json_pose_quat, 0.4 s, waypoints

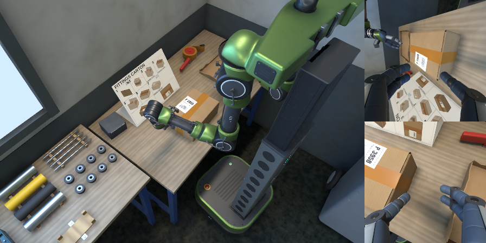R 432 -173 163, 38 27 -88, 57 -82 -1, 60, tips 0 -39 146, 12 38 147, -12 38 147. L 382 246 233, 13 -78 -61, -10 61 -79, 60, tips 0 39 146, 12 -38 147, -12 -38 147. Base. Camera -245 797 1368, 41 -41 -82, -70 -71 1
{"right": {"position": [0.432, -0.173, 0.163], "rotation": [0.076, -0.926, -0.290, -0.231], "gripper": 0.060, "thumb": [0.000, -0.039, 0.146], "index": [0.012, 0.038, 0.147], "middle": [-0.012, 0.038, 0.147]}, "left": {"position": [0.382, 0.246, 0.233], "rotation": [0.037, -0.071, 0.896, -0.438], "gripper": 0.060, "thumb": [0.000, 0.039, 0.146], "index": [0.012, -0.038, 0.147], "middle": [-0.012, -0.038, 0.147]}, "base": [0.000, 0.000, 0.000]}

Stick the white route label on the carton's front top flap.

{"right": {"position": [0.430, -0.179, 0.160], "rotation": [0.072, -0.927, -0.287, -0.230], "gripper": 0.059}, "left": {"rotation": [0.035, -0.071, 0.895, -0.438]}}
